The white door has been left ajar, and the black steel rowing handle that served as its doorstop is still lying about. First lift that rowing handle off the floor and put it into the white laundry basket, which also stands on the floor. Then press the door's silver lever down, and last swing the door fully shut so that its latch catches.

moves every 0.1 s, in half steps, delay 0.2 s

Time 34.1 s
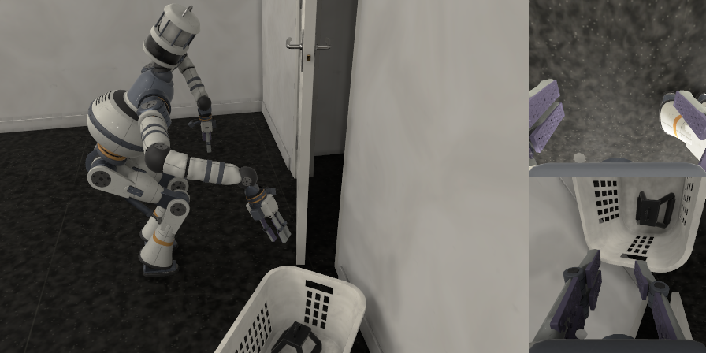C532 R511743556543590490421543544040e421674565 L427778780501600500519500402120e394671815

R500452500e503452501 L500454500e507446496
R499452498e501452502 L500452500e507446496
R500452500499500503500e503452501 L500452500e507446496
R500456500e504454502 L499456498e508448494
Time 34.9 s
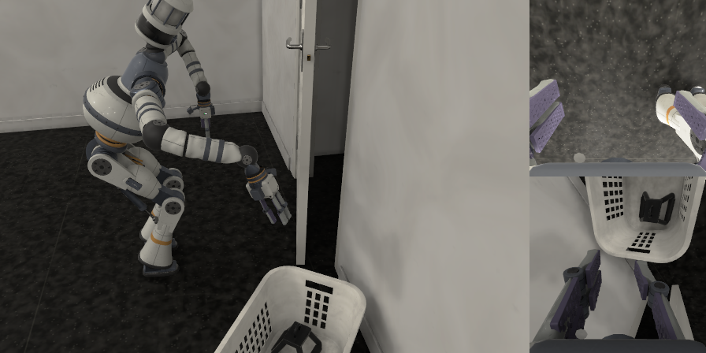C532 R511726556542590490421542544040e422656565 L427760780501600500519500402120e398651813

hold
hold
hold
hold
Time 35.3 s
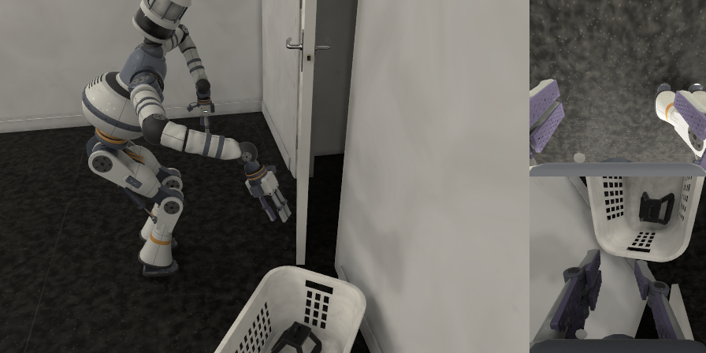C532 R511724556542590490421542544040e422654565 L426759780500600500519500402120e399649813

R500480522500500500510
R497460546
R497440570 L500500500
R497430582
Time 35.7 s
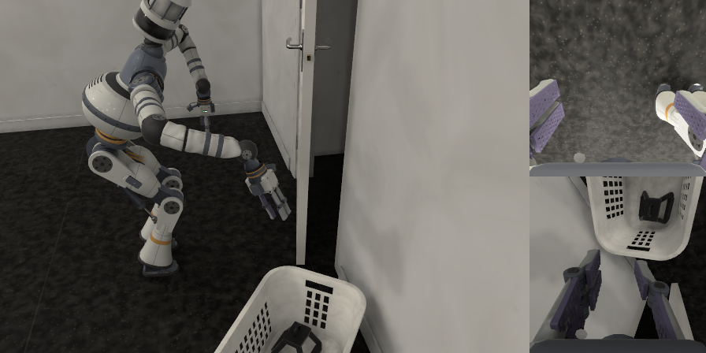C532 R511721561542590490421542544040e421654565 L427759780500600500519500402120e399649813

R498424590
R498424593
R498424593501496494500
R498424593500490490500
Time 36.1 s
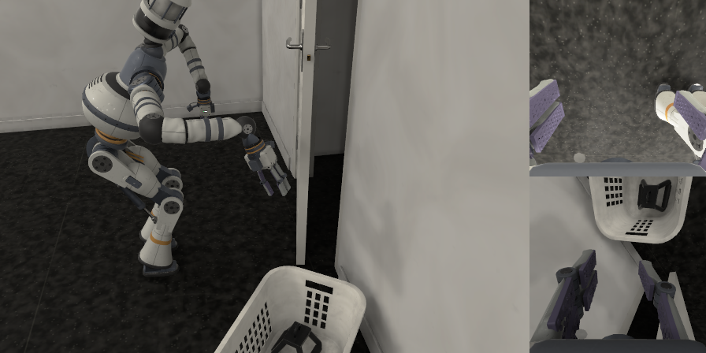C532 R510707577543590489421543544050e421652565 L426759780500600500519500402120e399649813

R498426593500486483500
R499424595500484478500
R499426595500482476500
R499424595500482476500
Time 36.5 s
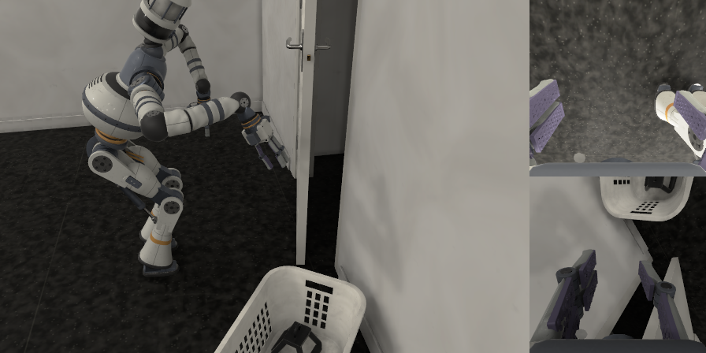C532 R509692595553585492423551538050e422651565 L426759780500600500519500402120e399649813

R498426598500482476500
R498426598500482476500
R497428596499482477500
R498428598499480477500e536474517
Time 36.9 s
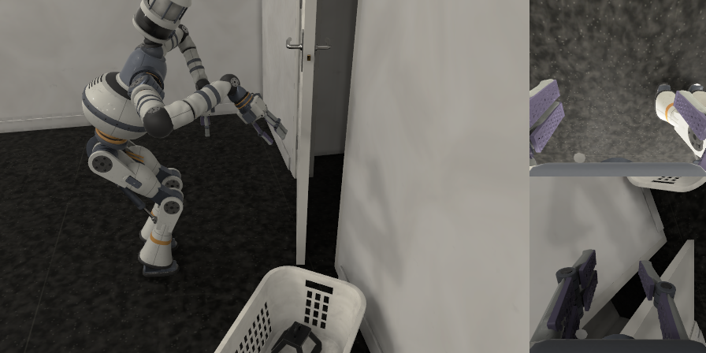C532 R509678614566575499429564528050e425647567 L427759780500600500519500402120e399649813

R499428599500480476500e542478523
R500432597500482476500e542470527
R499432599500482476500e547470531
R498432600500482476500e552478535
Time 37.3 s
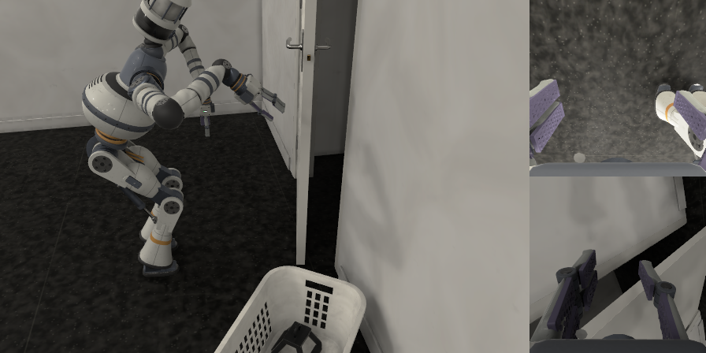C532 R509664633577563507437575520050e433642571 L427759780500600500519500402120e399649813

R498436600500482476500e562496542
R499436599500482476500e568506551
R499436599500482476500e569508560
R499438602500482476500e567506563
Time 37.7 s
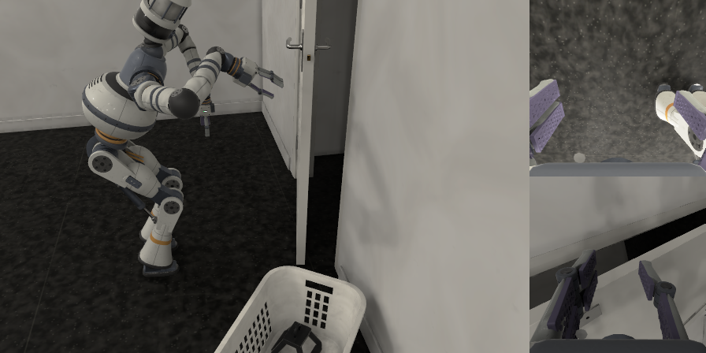C532 R508651653585550516448585512050e445639580 L427759780500600500519500402120e399649813

R498438605499482474500e560494568
R499440607499482474500e553486571
R499444607499482474500e545480574
R499446607499482474500e539482572
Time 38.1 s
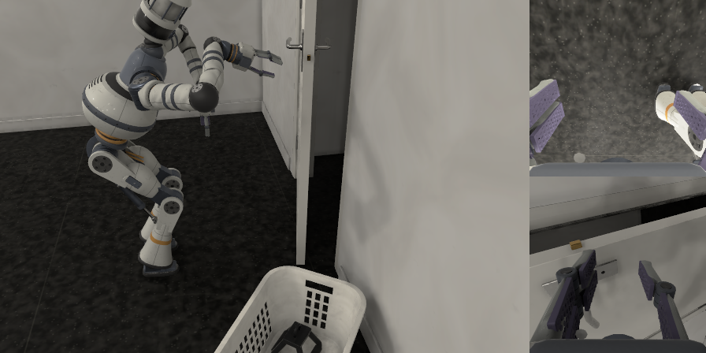C532 R508639673590536526461592507050e457638594 L427759780500600500519500402120e399649813

R501452608499482474500e537490576
R501458605499482474500e532496572
R502466593500484478500e525498565
R501478569499488484500
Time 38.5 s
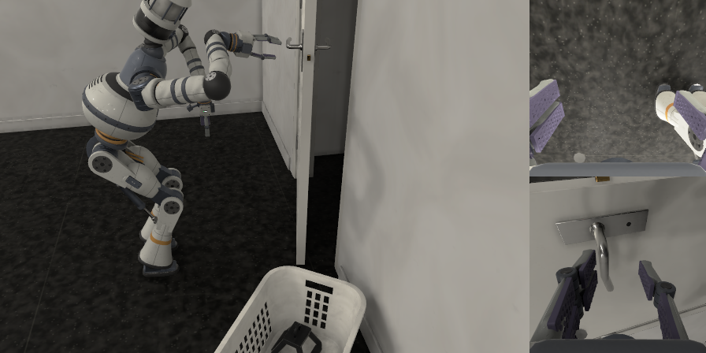C532 R508629695591521537477597502050e465635609 L427759780500600500519500402120e399649813

R501490538499492491500
R500498514499496496500
hold
R502500499
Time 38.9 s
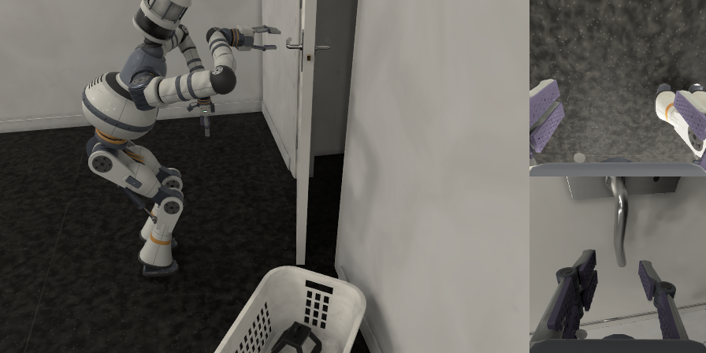C532 R508626704590514542484599500050e467635616 L426759780500600500519500402120e399649813

hold
R518504505
R544508516
R566514526
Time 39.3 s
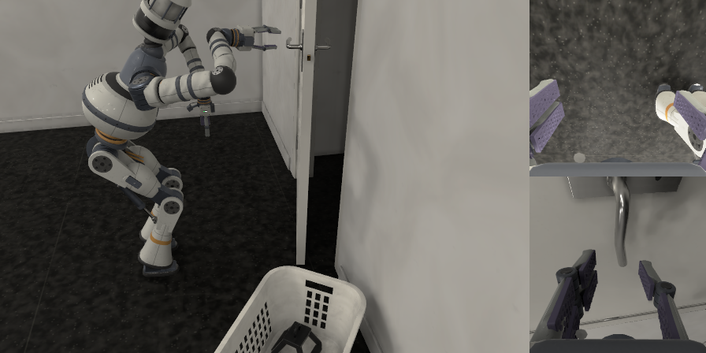C532 R509626704590514542484599501050e467635616 L426759780500600500519500402120e399649813

R572514528
R560512525
R544506519
R527504511
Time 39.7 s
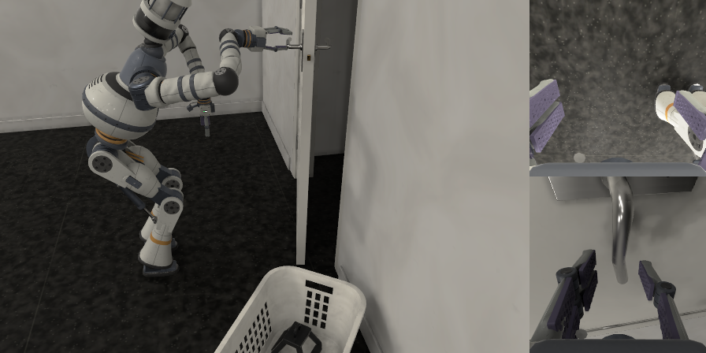C532 R522628709590515542484599500050e469637620 L427759780500600500519500402120e399649813

R512502507
hold
R500500500
R499500498500500500460
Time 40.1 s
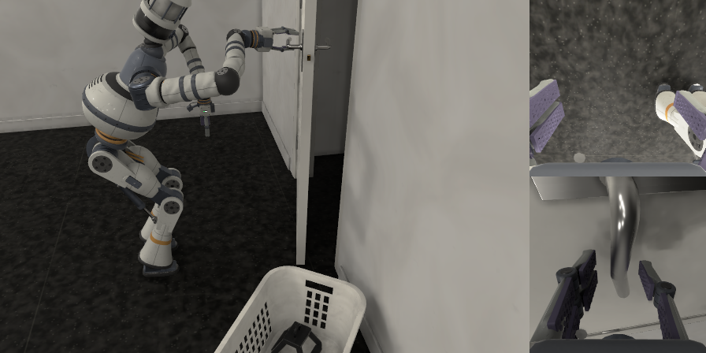C532 R525629711590514542484599501050e469638622 L427759780500600500519500402120e399649813

R500500500500500500460
R500500500500500500460
hold
hold
R500500500500500500461
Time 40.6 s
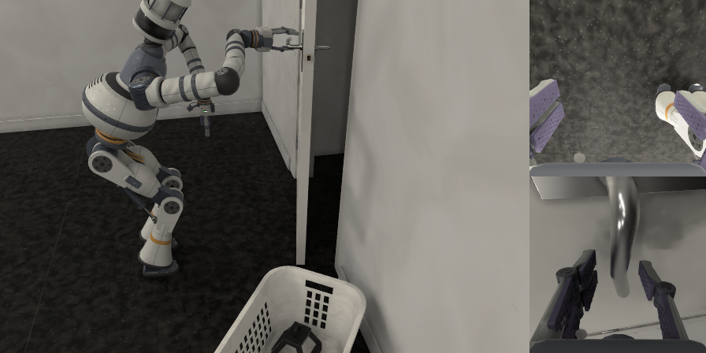C532 R525629711590514542484599501039e469638622 L427759780500600500519500402120e399649813

hold
hold
hold
hold
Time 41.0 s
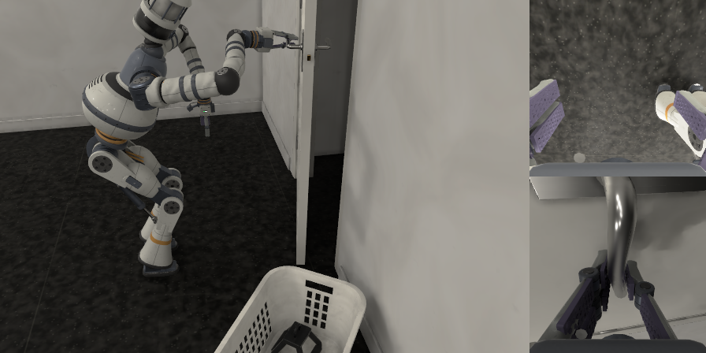C532 R526630711590515542484599499017e469638622 L427759780500600500519500402120e399649813

hold
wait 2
R500502500496502498500
R500510500484500498500
R499522498473502499500
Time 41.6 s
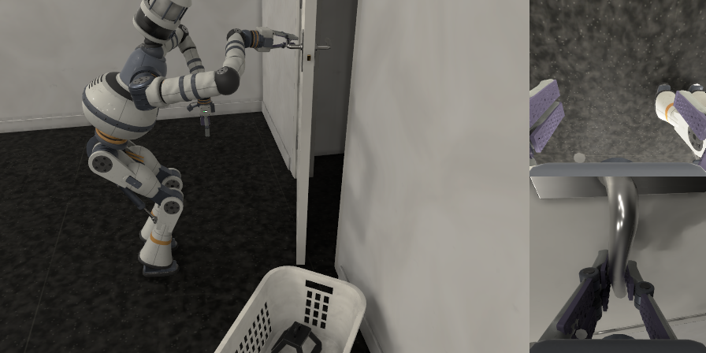C532 R526630711589516542484599496016e469637622 L427759780500600500519500402120e399649813

R501534497465502502500
R501542494459502504500
R504544492456502503500
R504544488456502503500
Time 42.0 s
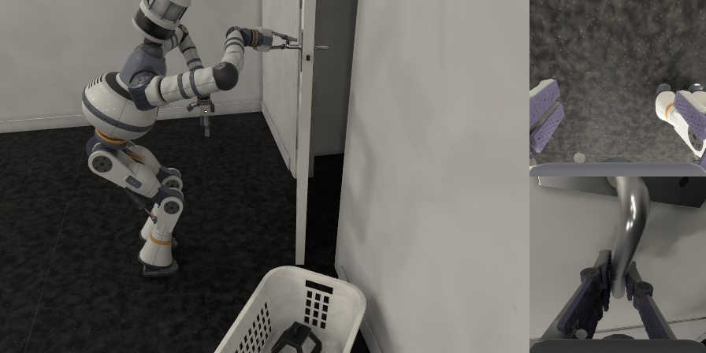C532 R525633711589525538484595475014e468633623 L426759780500600500519500402120e399649813

R504544485456504503500
R502542482456504503500e498490516
R503540479456504503500
R503538476461504502500
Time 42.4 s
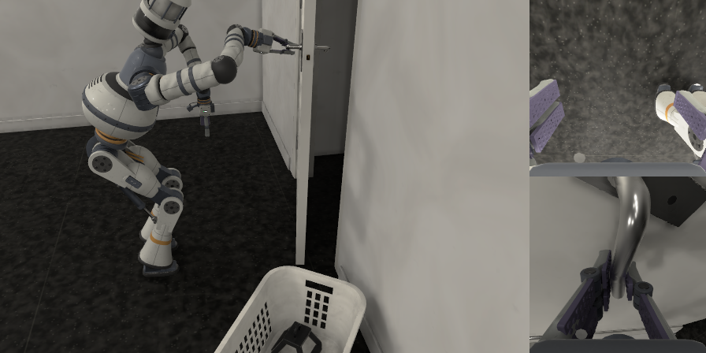C532 R525638709589536528483584448014e467629626 L426759780500600500519500402120e399649813

R506534477465502502500
R520528479477500501500
R540522480486498500500
R570518482493492500500
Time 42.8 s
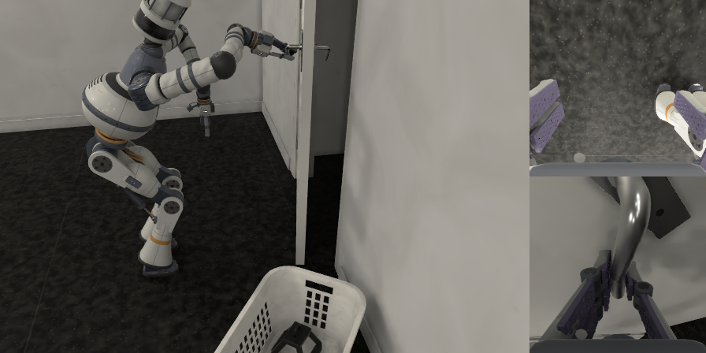C532 R525642706588543520482570430014e467626628 L426759780500600500519500402120e399649813

R590516483496490501500
R602516487498488501500
R601516489498486501500e511530509
R598516492500486500500e513528523
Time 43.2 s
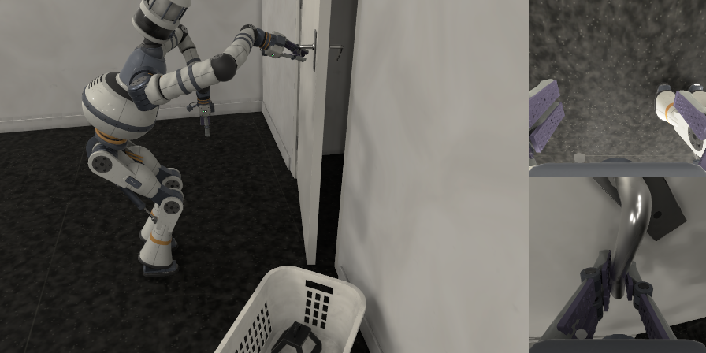C532 R541643705586543527488568427014e467629627 L426759780500600500519500402120e399649813

R592516493499486498500e513530530
R573516494499492498500
R549516494499496498500
R532516493500498500500
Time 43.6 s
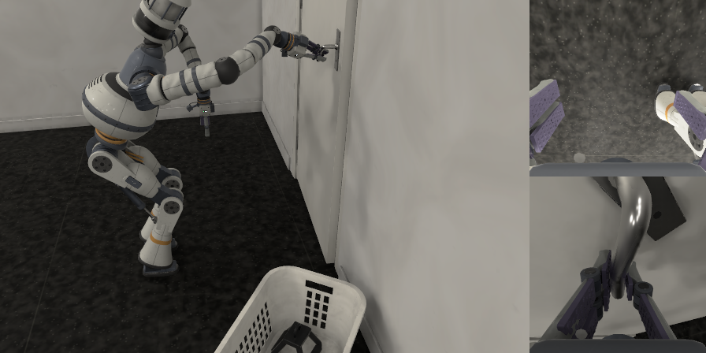C532 R559643705583543536497568426014e469633634 L426759780500600500519500402120e399649813

R526516492
R526516492498500501500
R523516492498500501500
R520516491
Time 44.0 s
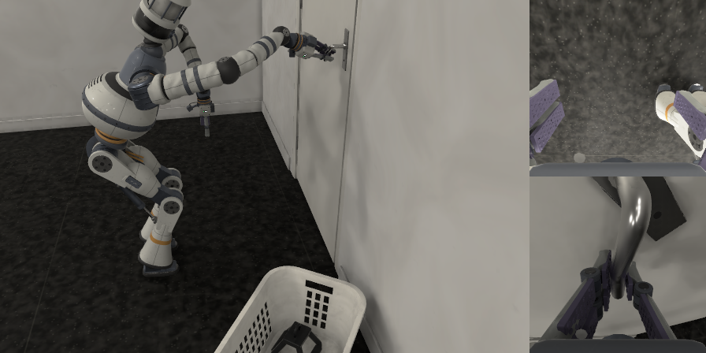C532 R563643706582543538499568426014e470634638 L426759780500600500519500402120e399649813

R516516492
R513516491500502500500
hold
hold
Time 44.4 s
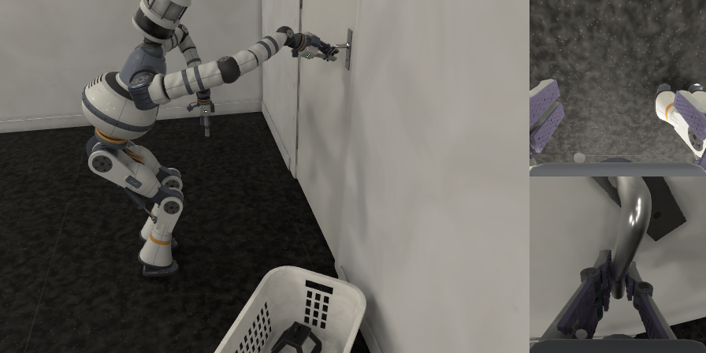C532 R565643706581543539500568426014e469635641 L426759780500600500519500402120e399649813

hold
R510516491498502501500
R513516491
R516516492
hold
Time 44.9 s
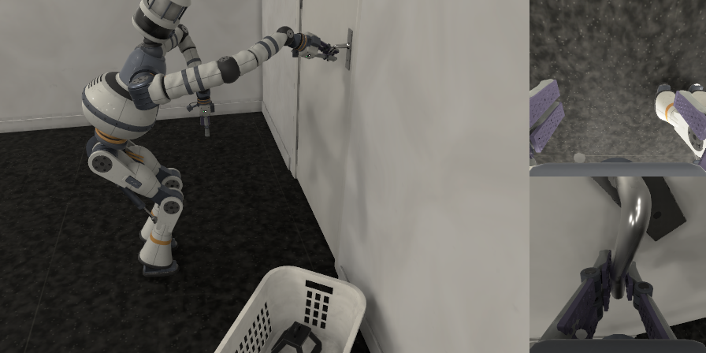C532 R566643706581543539500568427014e469635641 L426759780500600500519500402120e399649813

R518516490497500499500
hold
hold
hold
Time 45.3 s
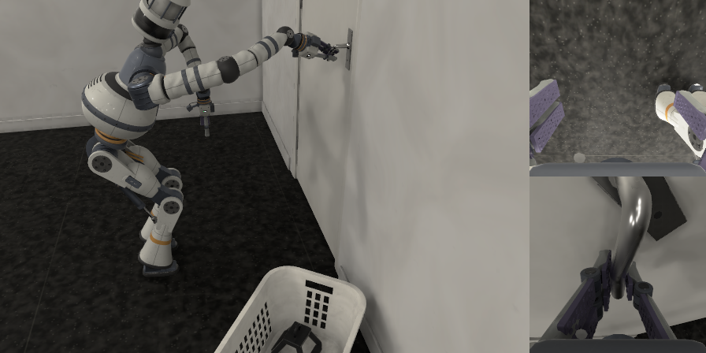C532 R566642706581543540500568427014e469635641 L426758780500600500519500402120e399649813

R513508498513502505500
R509498506529504507500
R508492509538504510500
R507490510540502509500
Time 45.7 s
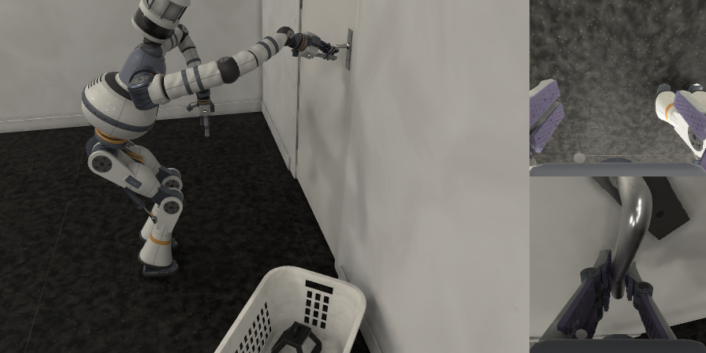C532 R565641707580540544499575434014e470635640 L426759780500600500519500402120e399649813

R508488509540502509500
R507488507541502511500
R507486507541502511500e506522494
R507486507540500509500
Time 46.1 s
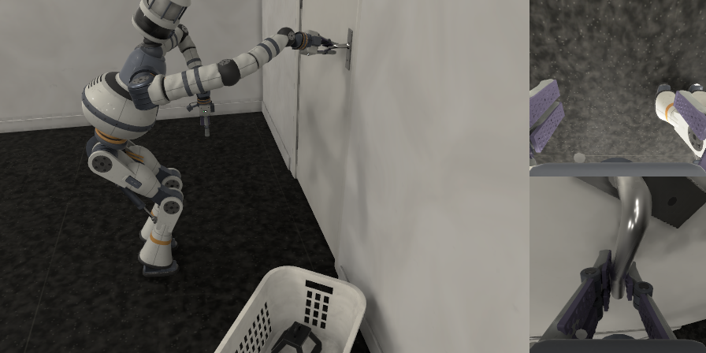C532 R565636710578531554494590457014e470637638 L426758780500600500519500402120e399649813

R508486504538500510500
R508488504534500508500
R507494503527500508500
R507496503522500507500
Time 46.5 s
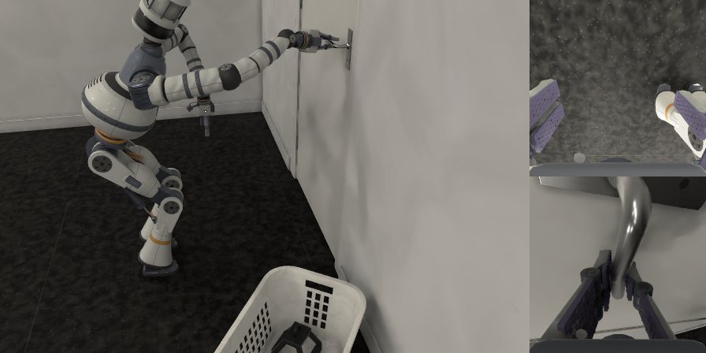C532 R565630711577520560488598482014e471640636 L426758780500600500519500402120e399649813

R502500503518502505500
R497496502519502504500
R492496503
R491496501513502501500
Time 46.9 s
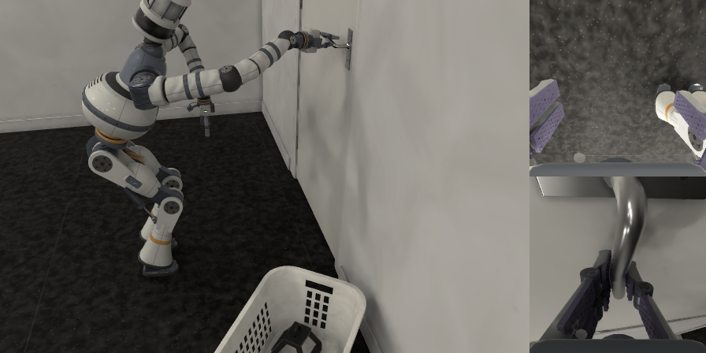C532 R565630711577517561486599490015e471640634 L427759780500600500519500402120e399649813

R491496501511502502500
hold
hold
hold
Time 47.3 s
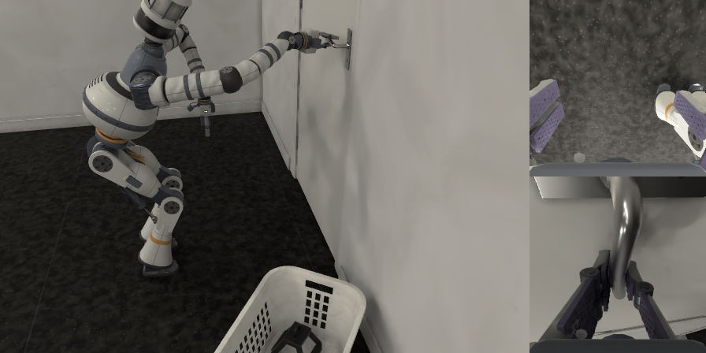C532 R564630711578517561485599491015e471640633 L427759780500600500519500402120e399649813

R499494503511498502540
R504494502513498501540
R505494504513498501540
R504496502510500500540 L500500500
hold
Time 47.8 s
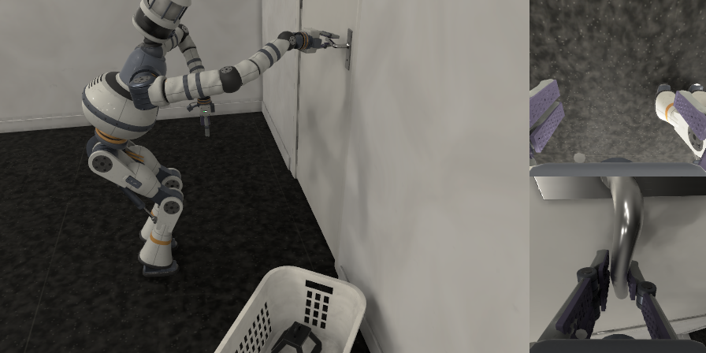C532 R565628711577515562485599495038e471641634 L427759780500600500519500402120e399648813

R501502497
R493502493
R480500485500500500540
R462496468500500500540
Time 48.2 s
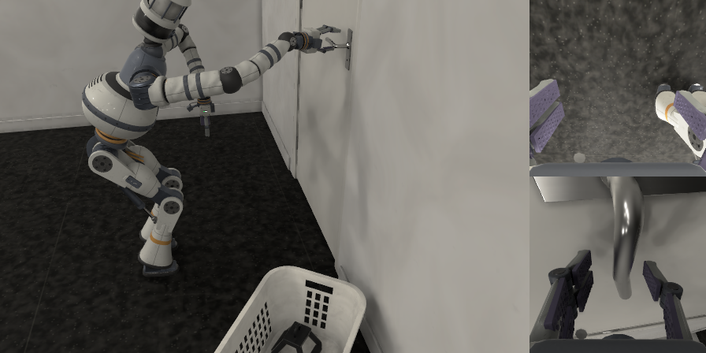C532 R564628711577513562485599497060e471641633 L427759780500600500519500402120e399649813

R445494455498498501540
R430496443498498501526
R421498437e477514402
R418498432e470520405
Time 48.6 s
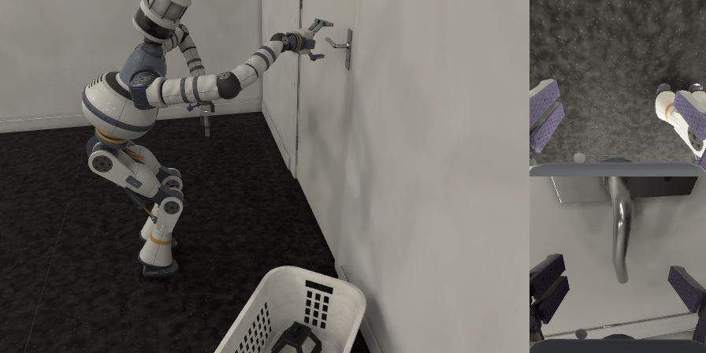C532 R555627702577513562485599497119e469642618 L427759780500600500519500402120e399649813

R418498432e464516411
R426496441e464504425
R439500452
R464504471
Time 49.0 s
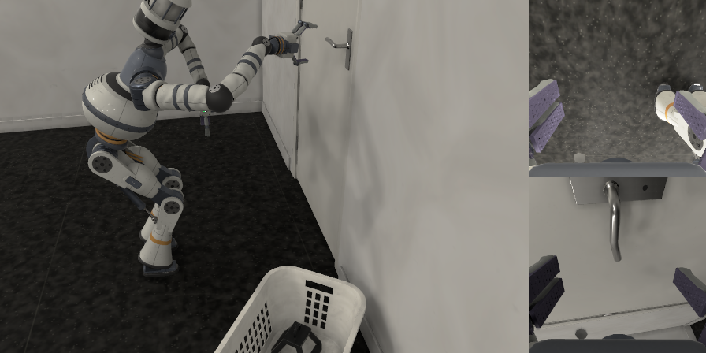C532 R539627689577513562486599497119e463645600 L427758780500600500519500402120e399649813

hold
R498502501
hold
hold
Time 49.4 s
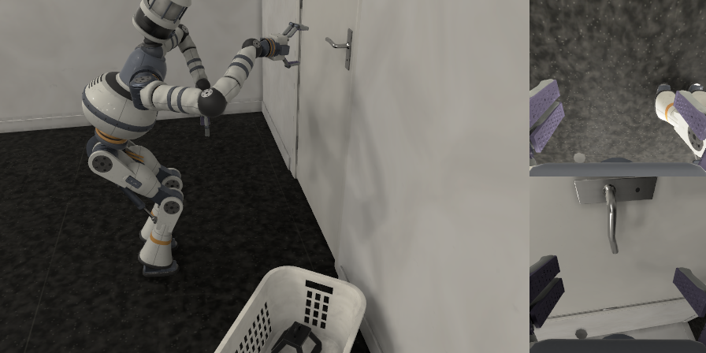C532 R534627686577514563485599497119e460645595 L427759780500600500519500402120e399649813

R500500500
hold
hold
hold
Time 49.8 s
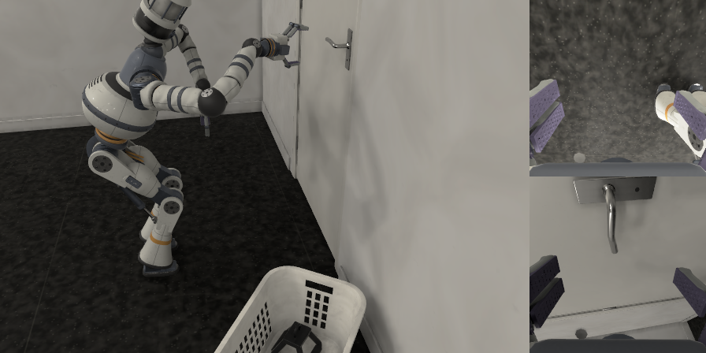C532 R534627686577514563485599497119e460645595 L426759780500600500519500402120e399649813

hold
hold
hold
hold
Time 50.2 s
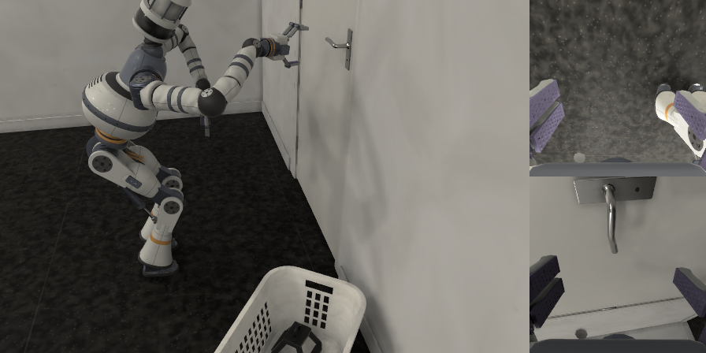C532 R534627686577514563485599496120e460645595 L427759780500600500519500402120e399649813

done
